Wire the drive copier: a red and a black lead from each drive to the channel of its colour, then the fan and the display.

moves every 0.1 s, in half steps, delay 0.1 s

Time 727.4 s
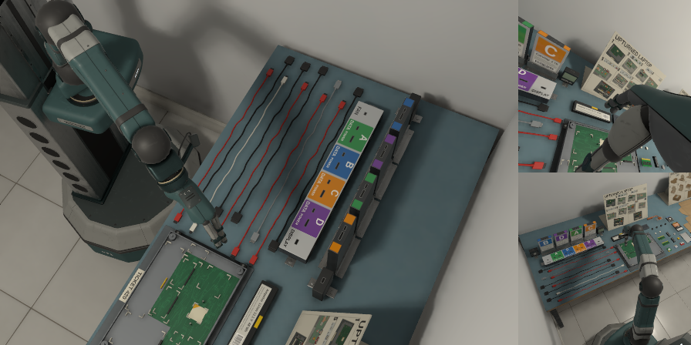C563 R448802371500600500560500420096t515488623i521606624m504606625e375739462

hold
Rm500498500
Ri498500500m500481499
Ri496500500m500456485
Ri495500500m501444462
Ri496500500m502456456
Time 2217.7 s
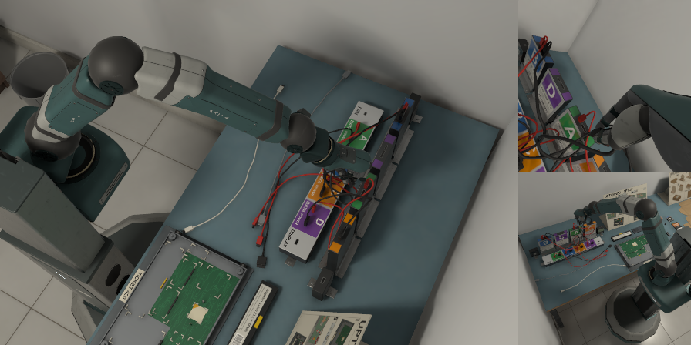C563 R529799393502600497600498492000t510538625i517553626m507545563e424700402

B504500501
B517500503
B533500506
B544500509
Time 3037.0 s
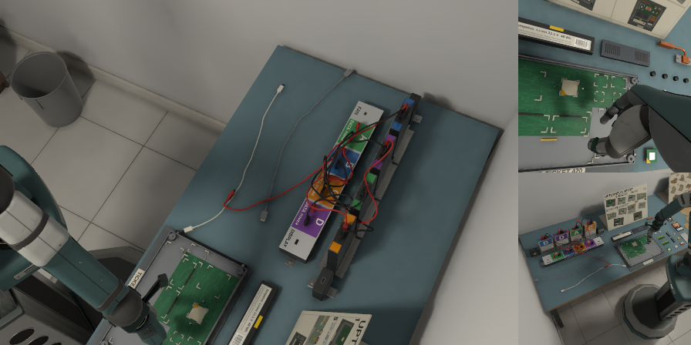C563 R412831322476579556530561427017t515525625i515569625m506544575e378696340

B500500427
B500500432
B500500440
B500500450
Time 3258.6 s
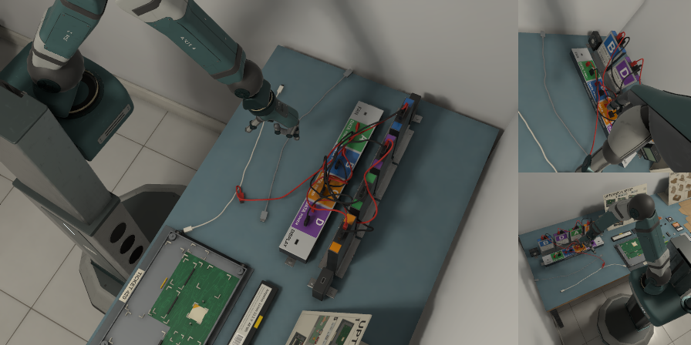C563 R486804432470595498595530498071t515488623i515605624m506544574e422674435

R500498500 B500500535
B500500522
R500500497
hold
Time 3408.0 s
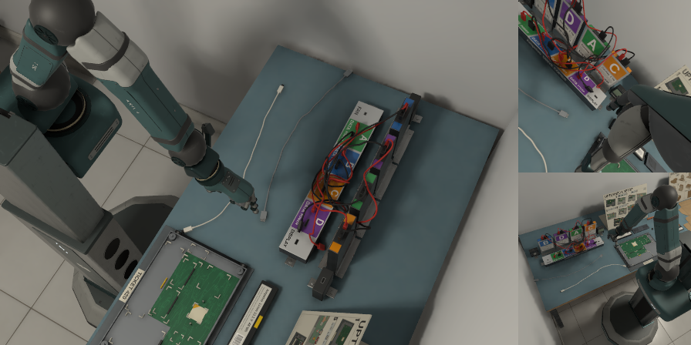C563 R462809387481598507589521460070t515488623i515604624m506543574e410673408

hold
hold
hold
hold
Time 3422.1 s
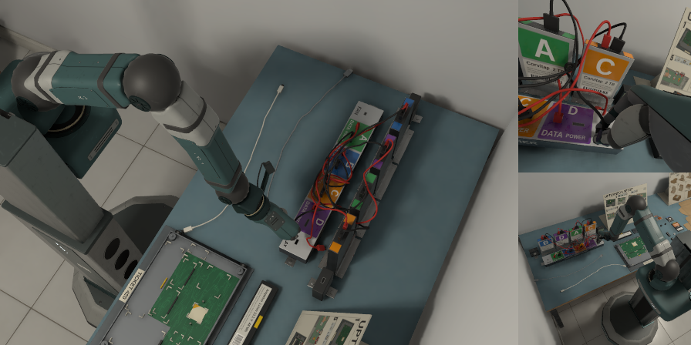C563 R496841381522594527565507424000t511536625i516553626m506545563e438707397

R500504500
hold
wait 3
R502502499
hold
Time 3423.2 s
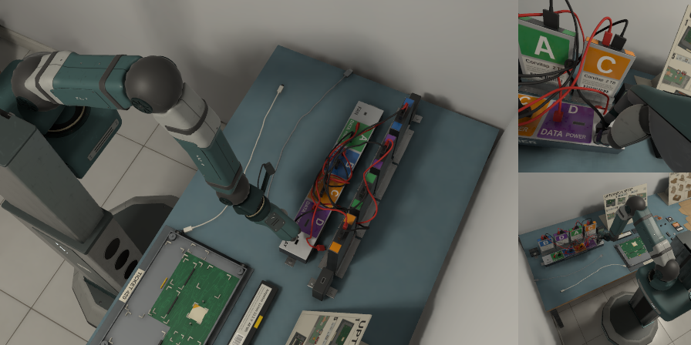C563 R496842381522594527565507424000t511537625i517553626m506545563e439707397

hold
hold
R500502500
hold
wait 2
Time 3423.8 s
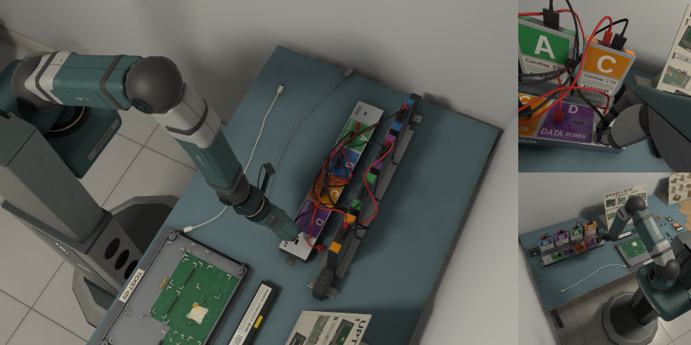C563 R496842381522594527565507424000t511537625i517553626m506545563e439708397

R500502500
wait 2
R498504501
Rt504513496
hold
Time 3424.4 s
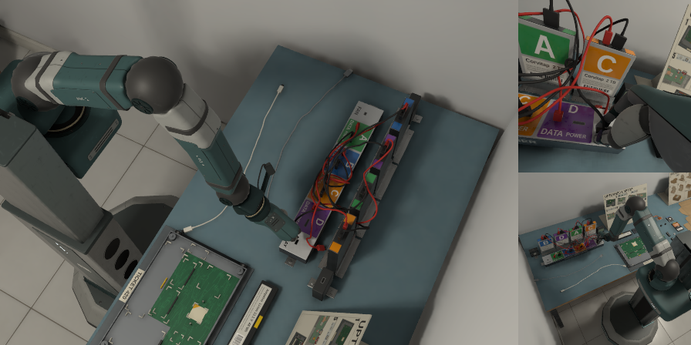C563 R496842381522594527565507424000t511537625i517553626m506545563e439708397

hold
hold
hold
R499504498
hold
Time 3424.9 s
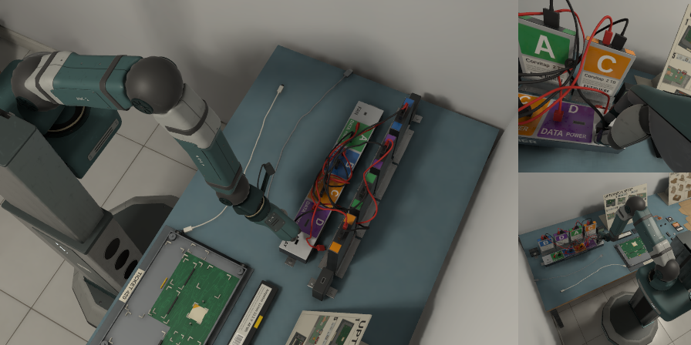C563 R496842381522594527565507424000t511537625i517553626m506545563e439708397

hold
hold
R499504498498498501500t504512497
R497504497497496503500i502490497
R497504497495494504500i501490497m500500501
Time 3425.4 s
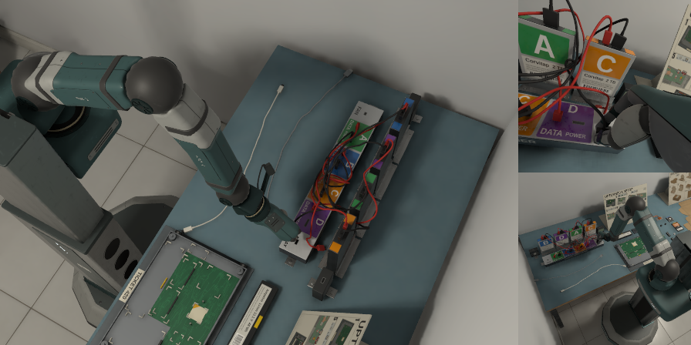C563 R496842381521594526565506425000t511537625i517553626m506545563e439708397

R498504494495494504500t503511497i501491497
R498504494495494504500m500500502
R496504495497494503500
R496504495497496503500i501493498
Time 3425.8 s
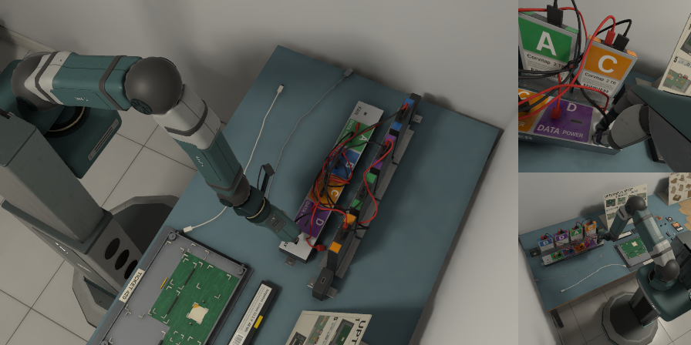C563 R495842380518595524568505427000t511535626i517551626m506545564e439708397

R496504495497496503500
R497504497497496503500
hold
hold
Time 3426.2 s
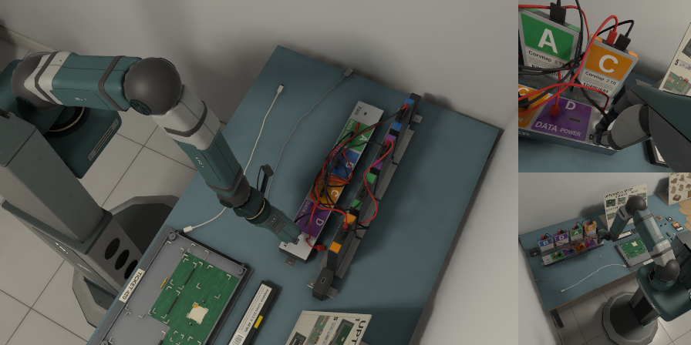C563 R495842379517596523570505429000t510535625i517552626m506545565e439708396

hold
R498504501
R498504501498498501500
R499504498495492504500t504512497m500499501
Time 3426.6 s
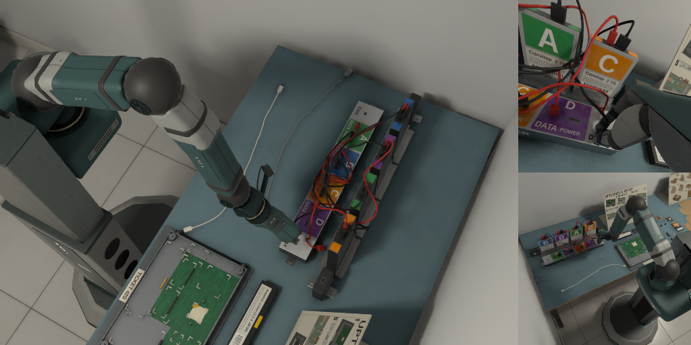C563 R495842379516596523570505429000t510535625i517552626m506545565e439707396

R499504498491488505500
R497504497491486505500
R497504497490486503500
R497504497490486503500
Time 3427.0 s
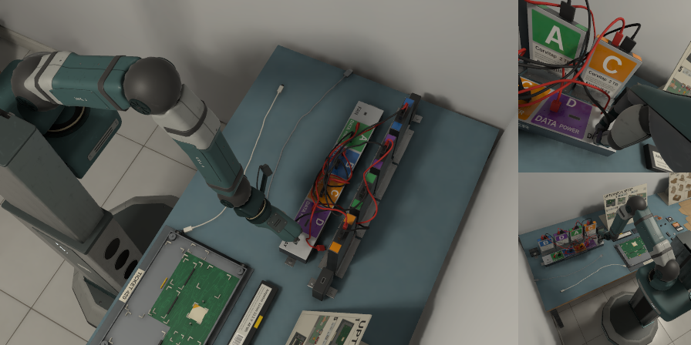C563 R494842379512598518576503435000t510535625i517552626m506544566e438707396

R497502497490486503500
R497504497490486503500
R497504497493490503500
hold
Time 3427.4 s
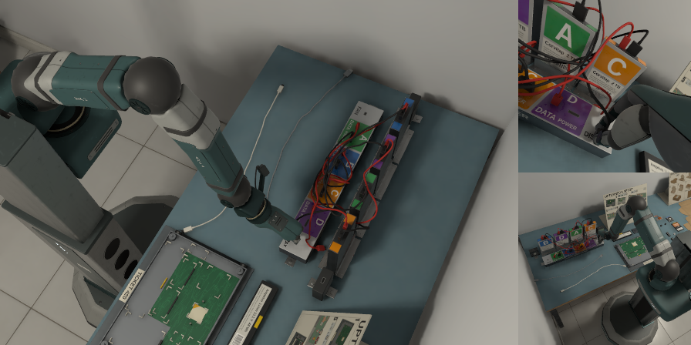C563 R494842378509599512582500443000t510535625i517552626m506544566e438707396

hold
R499504498496494501500
R497504497491488502500
R496504498490486503500
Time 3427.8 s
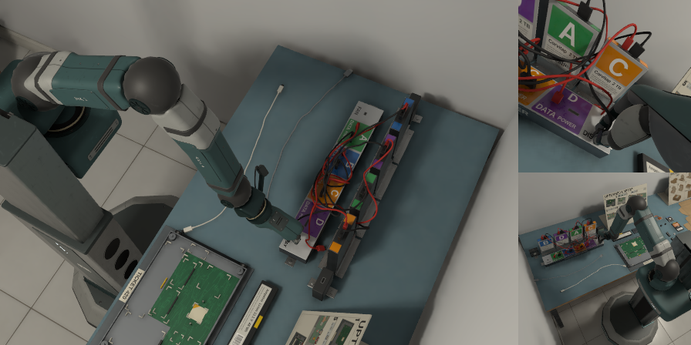C563 R494842377507599510584499446000t510535625i517552626m506544566e438707396

R496504498491486505500
R496504498491486505500
R497502497490486503500
R497502497490488503500
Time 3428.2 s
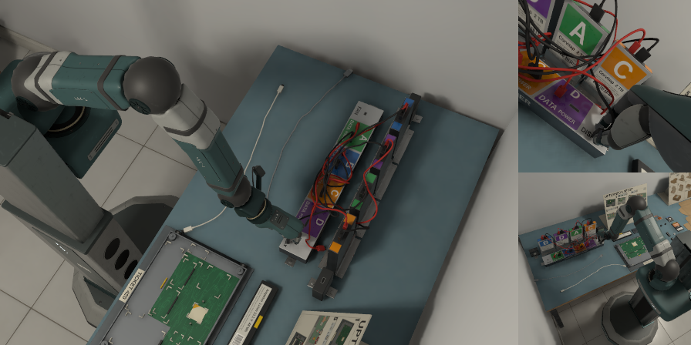C563 R493842377504600503589498454000t511536625i517552626m506544566e438707396

R497504497491488502500
R496504498493492501500
R497504500
Rt505511497
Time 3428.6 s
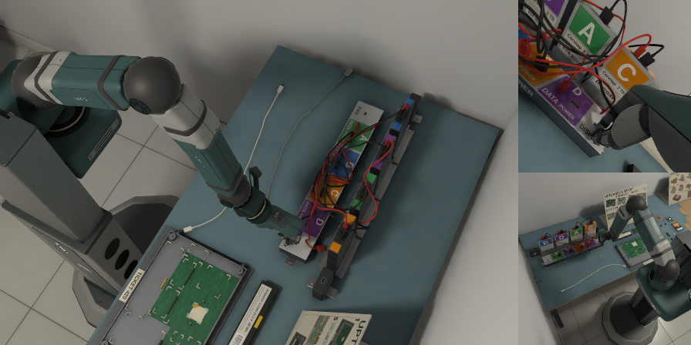C563 R493842376503600498592496460000t511536625i517552626m506544566e438707396

hold
hold
hold
hold
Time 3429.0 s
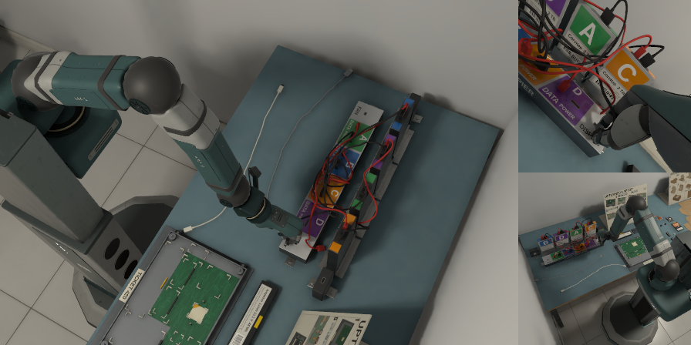C563 R493842376503600498592496460000t511535625i517552626m506544566e438707396

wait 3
Rt504513497i501491497
R498502501m500500499
R498500501
R500498500
Rm500501499
hold
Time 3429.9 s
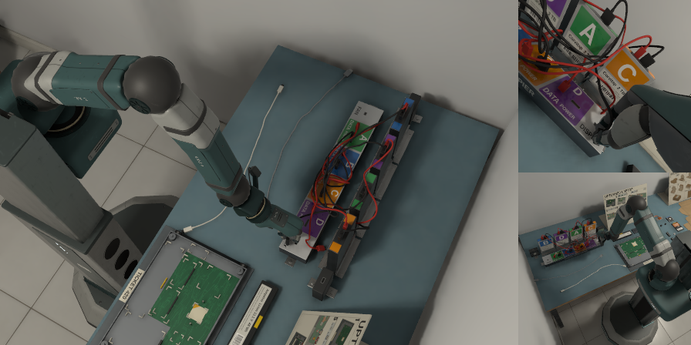C563 R493842376503600498592496461000t511536626i517552626m506544565e438707396

hold
R500498500t505514496i501490497
R500496500m500500499
R498494501
R498494501
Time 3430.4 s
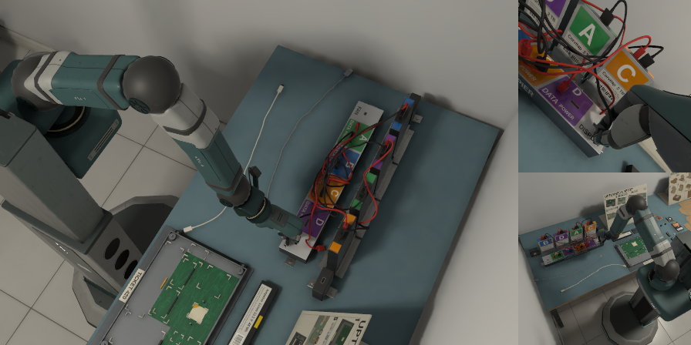C563 R493841376503600498592496461000t511536625i516552626m506545564e438706397

R500494500
R500494500
hold
hold
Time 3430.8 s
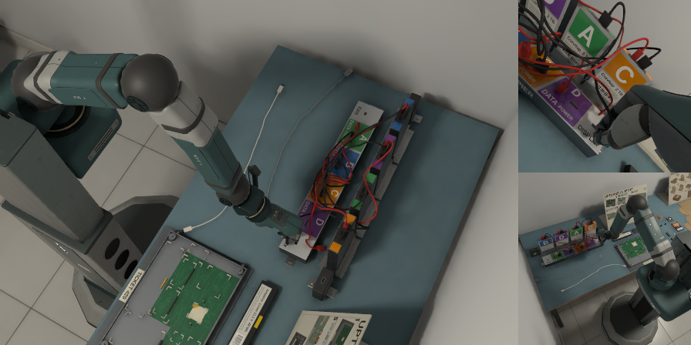C563 R493840376503600498592496461000t511535625i516552626m506545563e437705397

hold
R484500525503500500500
R469500548506502498500
R472508538509510492500
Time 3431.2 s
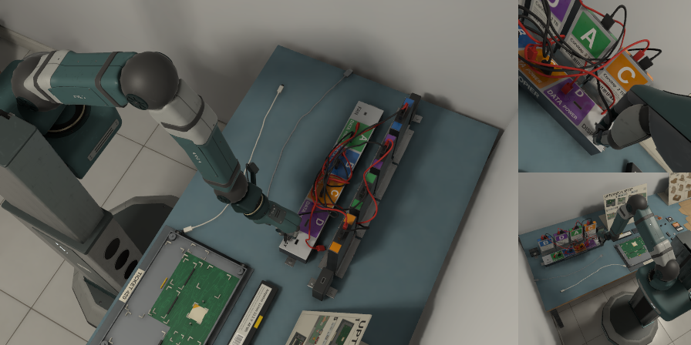C563 R490840381504600500592497460000t511535625i516552626m506545563e438704399

R484518515511516491500
R496524501508512494500
R502520499
R506510498
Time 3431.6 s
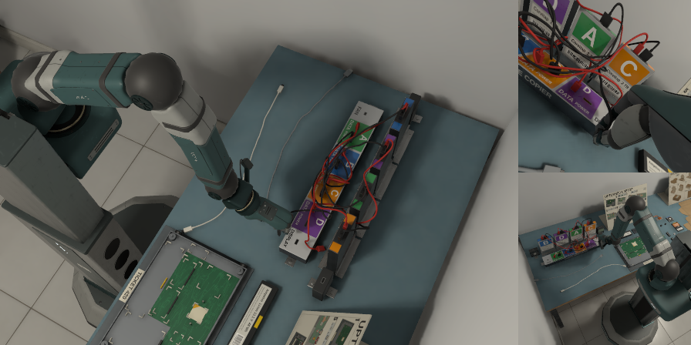C563 R488844383509600505588495453000t511535625i516552626m506545563e439708398

R509502495
hold
hold
R501500502
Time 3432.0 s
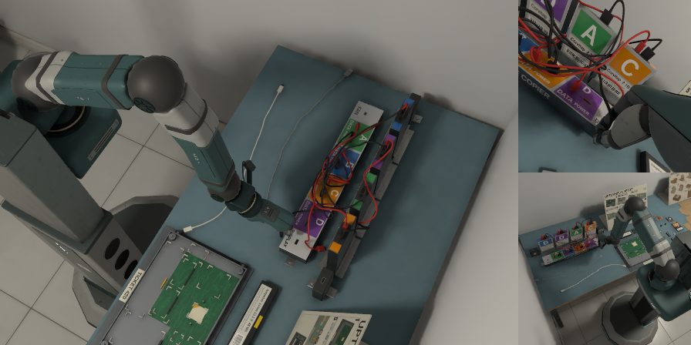C563 R489845382509600505588495453000t511535625i516552626m506545563e440708398

hold
hold
R503500500495492504500t505513496i501492497
R503500500491486505500t505512497i501493498m500500501
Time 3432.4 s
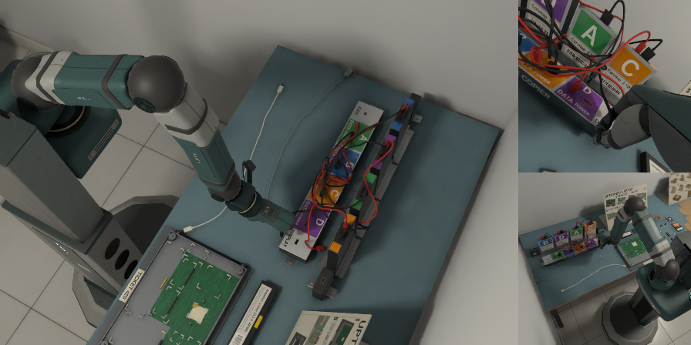C563 R490845382508600503589495455000t511535625i517552626m506545563e440708398

R504500499493490503500
R504500499t505512497i501494498m500499502
R504500499m500499502
Rt504511497
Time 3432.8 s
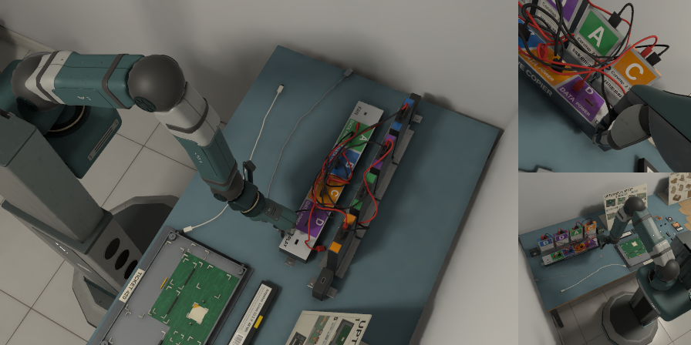C563 R490845382506600501591495459000t512535626i517552626m506544565e440708398

R503500497i501494498m500500502
hold
Ri501495499
R502500499
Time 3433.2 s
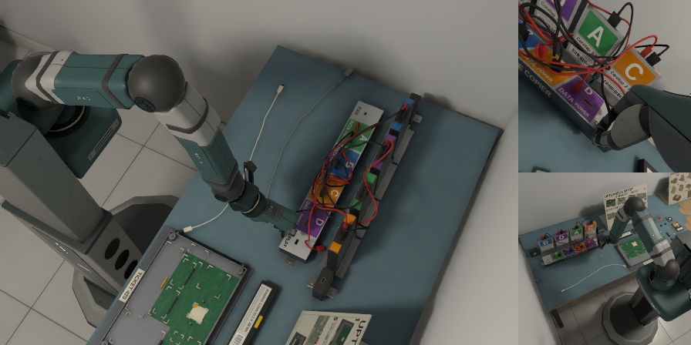C563 R491845382506600501591495459000t512534626i517551626m506544567e440708398

Rm500500501
Rt502511497
hold
Rt501510498
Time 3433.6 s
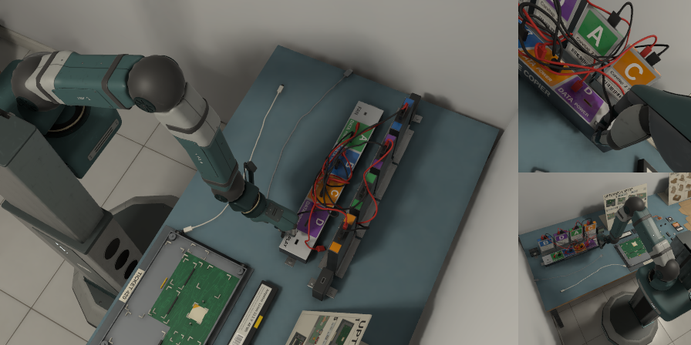C563 R491845382506600501591495459000t513536625i517554626m506544568e440708398

hold
hold
R501500502
R503500500
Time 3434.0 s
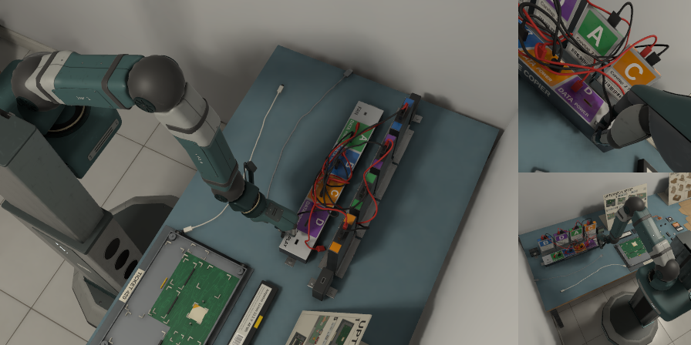C563 R491845382506600501591495459000t513536626i517554626m506544568e440708398

R503500500
hold
hold
R501500502498498501500
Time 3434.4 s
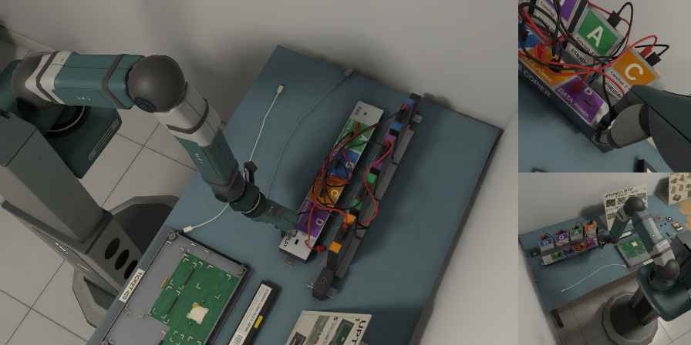C563 R491845382506600501591495459000t513536626i517554626m506544568e440708398

R503500500498496501500
R503500500496496501500
R503500500496496501500t502510497
hold
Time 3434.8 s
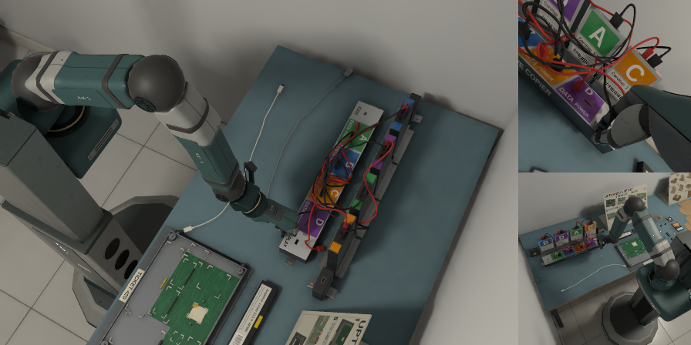C563 R491845382505600499592495462000t513535626i517554626m506544568e440708398

hold
R503500500498498501500
R503500500497496500500
R503500500496494501500
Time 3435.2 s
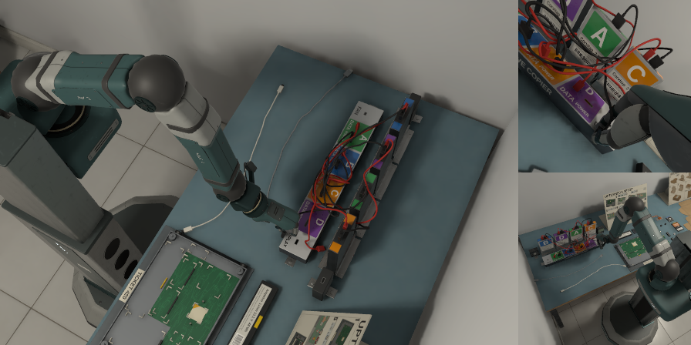C563 R491845382505600498593495463000t514535626i517554626m506544568e440708398

hold
hold
R503500500497496500500
hold
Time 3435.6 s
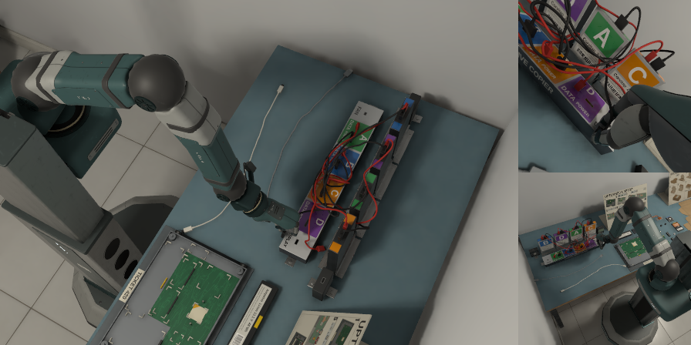C563 R491845382504600496594495466000t514535626i517554626m506544568e440708399

R504500502497496500500
R504500502496496501500
R503500500498496501500
hold
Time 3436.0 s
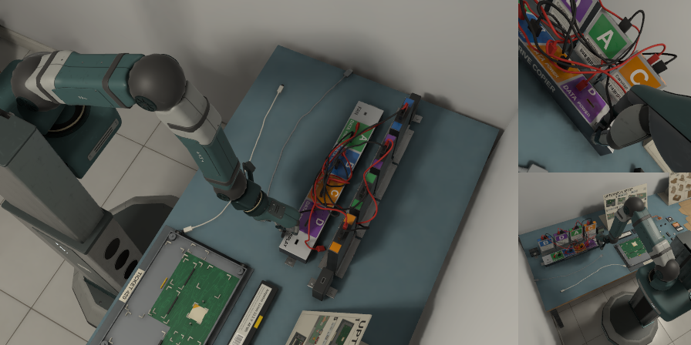C563 R491845382503600494595495469000t514535626i517554626m506544568e440708399

hold
Rt501512497i501491497
Rt501514496i501488496m500500498
Rt502515496m500500497
hold
Ri502489496m500500497
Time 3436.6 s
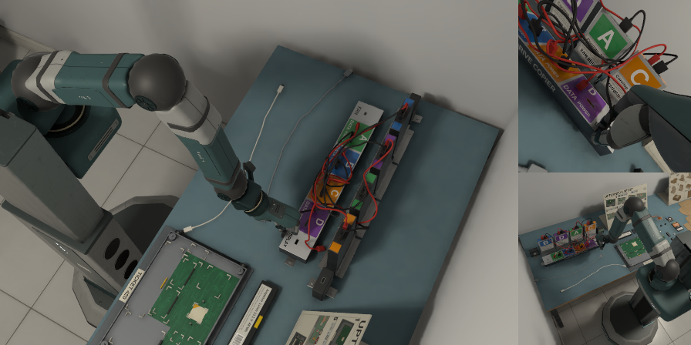C563 R491845382503600494595495469000t514535626i516553626m506544566e440708399

Rm500501498
hold
hold
R497498500506510495500
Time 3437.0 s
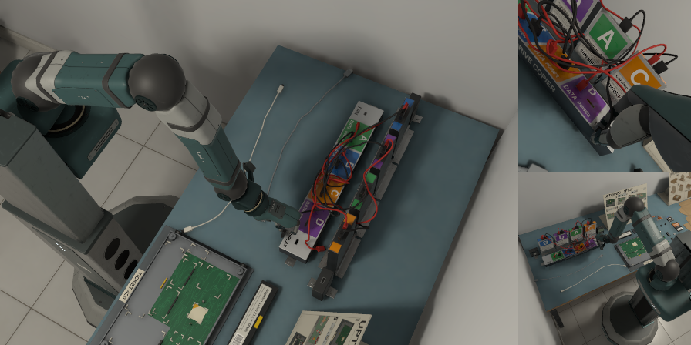C563 R491845382503600494595495469000t515535626i516553626m506545563e440708399

R492496499511518491500
R489496499514522492500
R487494500514520492500
R488482502509514495500
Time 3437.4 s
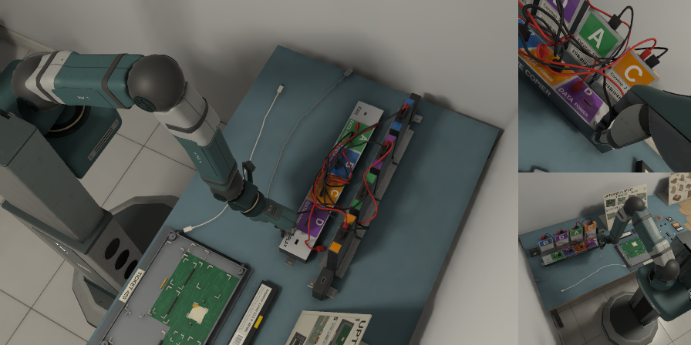C563 R490844382508600502590493457000t513536626i516554626m506545563e439708398

R491468502
R494474502
R498490501
hold
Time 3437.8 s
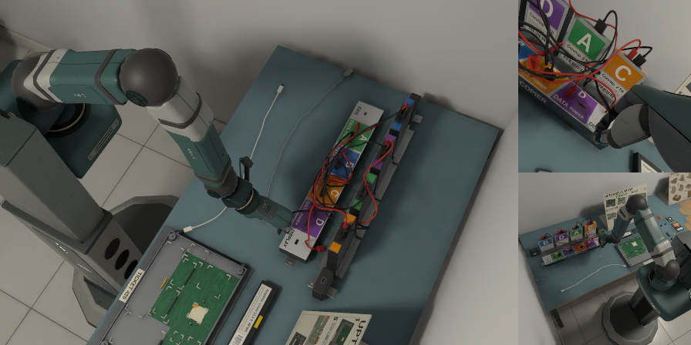C563 R488839382510599504588493453000t513536626i516554626m506545563e437703399

hold
R467506481494500502500
R434514463491500505500
R424518456489502506500
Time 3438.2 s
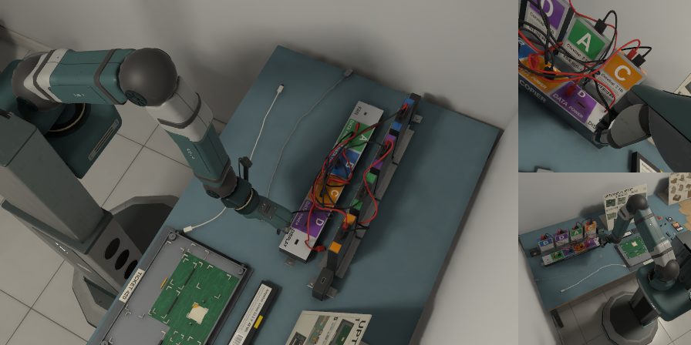C563 R484840380509600501588493453000t513536626i516554626m506545563e436704395

R430518464489502506500
R446524471491500505500
R463532476493500503500
R479534481
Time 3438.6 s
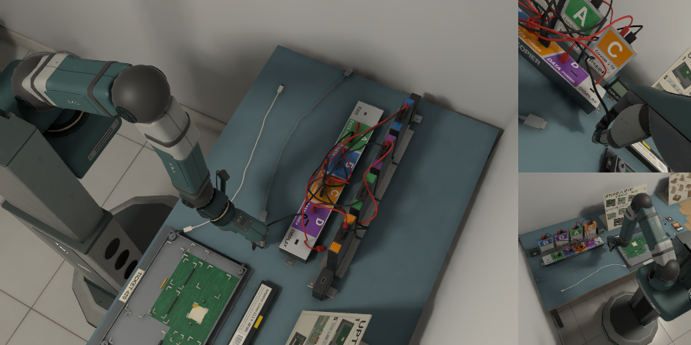C563 R471845372505600494588493453000t513536626i516554626m506545563e435708389

R490528485497500503500
R495516491498500501500
R497506497
hold
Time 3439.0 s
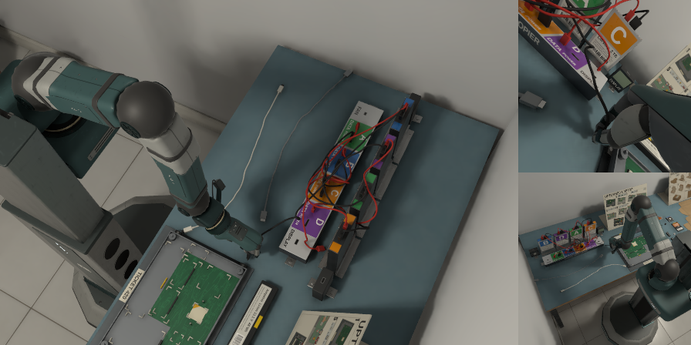C563 R469850370504600493588493453000t513536626i516554626m506545563e435711386

hold
hold
R502498499t503512497i502490497
R500500497500502500500t503511497m500500501
R499500496t503510497i501490497
